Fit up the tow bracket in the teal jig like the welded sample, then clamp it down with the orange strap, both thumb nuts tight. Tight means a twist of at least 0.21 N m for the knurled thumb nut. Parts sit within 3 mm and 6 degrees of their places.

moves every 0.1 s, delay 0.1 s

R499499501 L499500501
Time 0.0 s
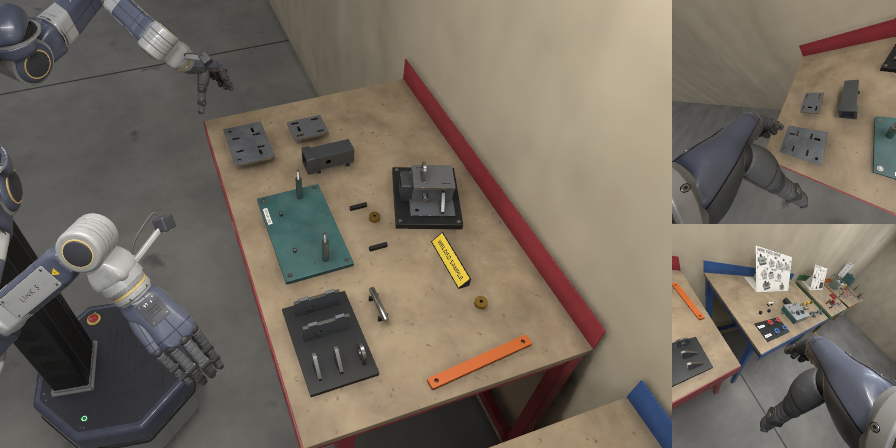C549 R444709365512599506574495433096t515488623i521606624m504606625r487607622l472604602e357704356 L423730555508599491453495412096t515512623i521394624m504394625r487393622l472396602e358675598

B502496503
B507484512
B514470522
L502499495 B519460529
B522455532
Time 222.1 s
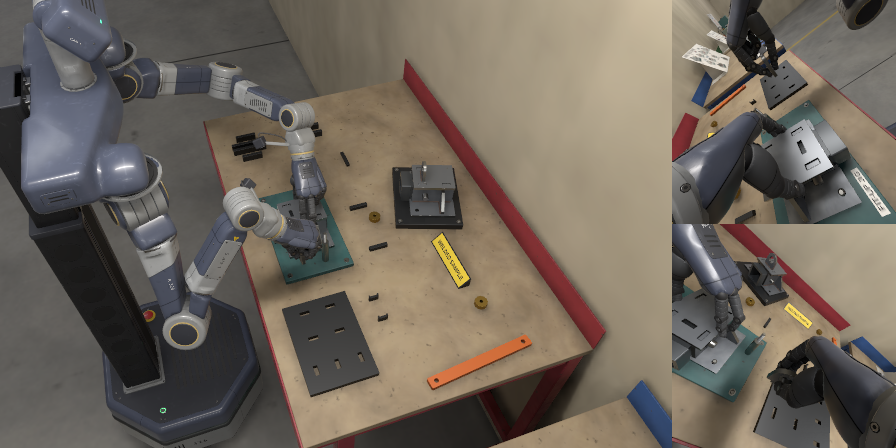C549 R482762453500600500595500532003t515537623i524555625m506555625r490543555l478541551e421771413 L479775499492600496467501594083t515501624i524403627m506404625r490457556l478458551e424736581

L499499500
L499503500t502472499i499507501m499513499
Lt501491501i500502501m500504500
Lt500501500i500499500m500499500
Lt500502500i500498499m500498500
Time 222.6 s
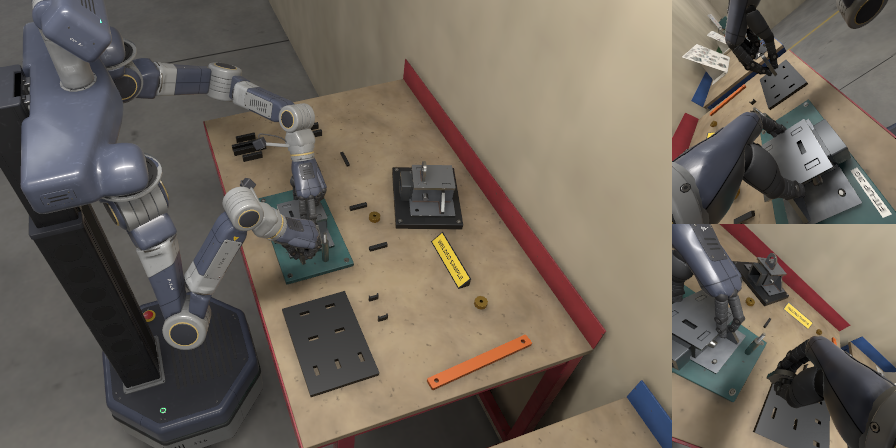C549 R482762453500600500595500532003t515537624i523554625m506555625r490543555l478541551e421771413 L480776499492600496467502594083t515502624i523403627m506404625r490457556l478458551e423736581

Lt500502500m500496500
Lt500502500m500495500
Lt500508499i500495499m500492500r500502504l500502504
Li500492498r500501503l500501503
Lt500505499i501490497r500502507l501502506
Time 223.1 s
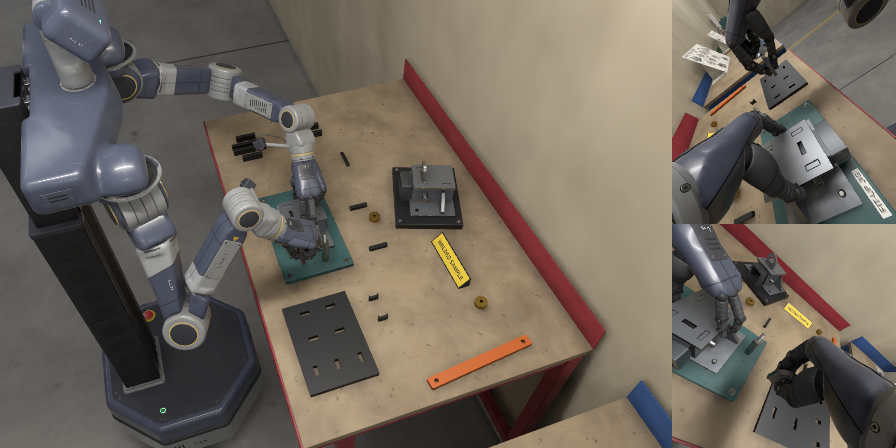C549 R482762453500600500595500532003t515537624i523554625m506555625r490543555l478541551e421771413 L480776499492600496467501594096t515510624i523401626m506396626r490458558l478459553e424736581

Li500494498r500501504
Ll500500503
Lt500499500i500501500r500500502l500500502
Ll500500502
L499495500r500500502
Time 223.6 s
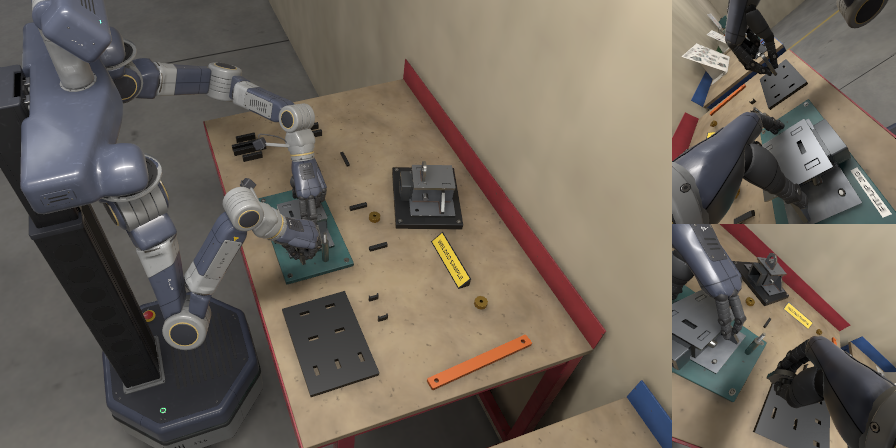C549 R482762453500600500595500532003t515537624i523554625m506555625r490543555l478541551e421771413 L480776499492600496467501594096t515513623i523394624m506394625r490460563l478460557e423736581

L498490501r500500502
L496483504500499499500l500500501
L494478510499497497500e495492513
L488477520498495494500e483495523
R498499502 L482478529498493492500
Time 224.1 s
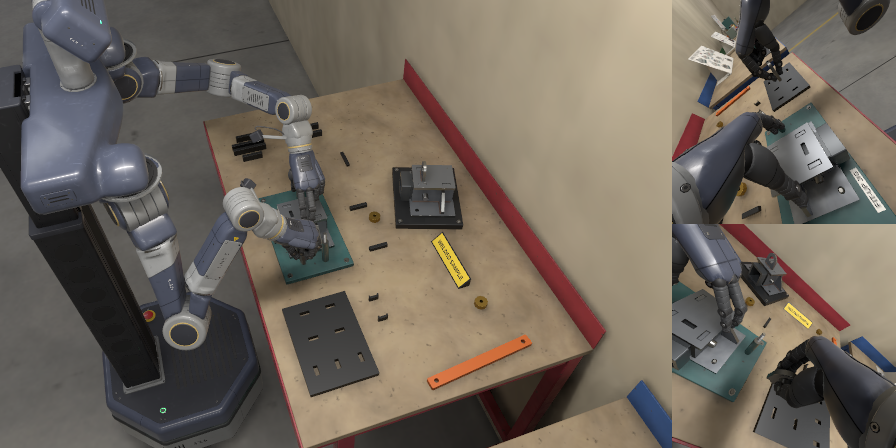C549 R482762453500600500595500532003t515537624i523554625m506555625r490543555l478541551e422771413 L479770501495600495465503594096t515512623i524395624m506394625r490460565l479461560e423734584

R497499508 L479479534497491490500
R495499515 L478480537497490489500
R493500525 L478481536498490489500e452509525
R492500535500499499500 L480483533498491490500e454508519
R491501542 L485487525498493493500e465507511
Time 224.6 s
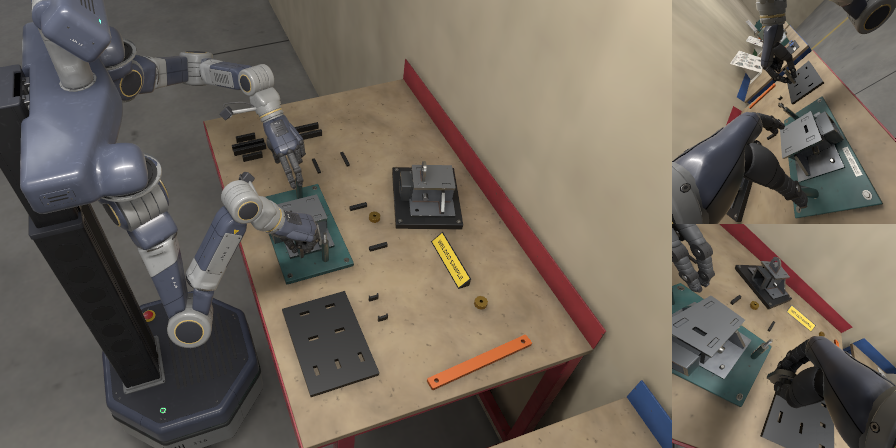C549 R480762460500600500595500532003t514537624i523554625m506555625r490543555l478541551e424771415 L469758519516598491451515586096t515512623i524395624m506394625r490460566l478461560e400738599

R490501544 L490492515499496496500
R490501543 L495496507500498498500
R491502540
R492503534
R493505527
